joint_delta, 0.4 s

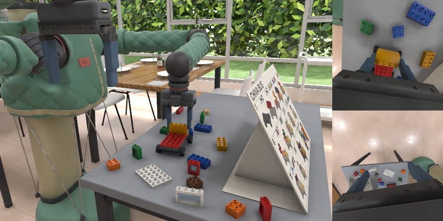R joints 133 86 -111 100 -83 112 -73, 598 -699 1065, 0 0 -100, -100 3 0, 107. L joints 92 5 -94 96 -89 85 -2, 652 -252 810, 0 0 -100, 100 -4 0, 62. Torso joints 499. Base. Camera 874 -1083 1154, -29 90 -32, 95 30 -2

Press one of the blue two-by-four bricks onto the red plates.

R501501501502500501501500 L498501498501498498501512 B500500500
